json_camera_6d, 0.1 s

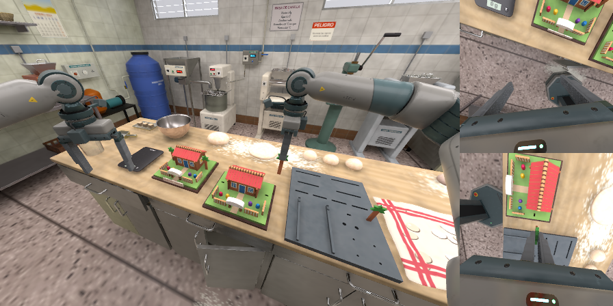R 203 11 584, 0 82 57, 37 -53 76, 8. L -410 51 521, 0 82 57, 100 -5 7, 128. Base. Camera 594, 0 -82 -58
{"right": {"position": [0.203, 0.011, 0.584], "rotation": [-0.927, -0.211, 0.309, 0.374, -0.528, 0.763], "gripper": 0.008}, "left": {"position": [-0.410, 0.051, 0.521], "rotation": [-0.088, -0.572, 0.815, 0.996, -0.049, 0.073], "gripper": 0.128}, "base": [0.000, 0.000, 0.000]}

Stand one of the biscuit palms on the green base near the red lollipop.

{"right": {"position": [0.137, -0.008, 0.598], "rotation": [-0.927, -0.216, 0.306, 0.374, -0.531, 0.760], "gripper": 0.006}, "left": {"position": [-0.410, 0.051, 0.521], "rotation": [-0.088, -0.573, 0.815, 0.996, -0.050, 0.073], "gripper": 0.128}, "base": [0.000, 0.000, 0.000]}
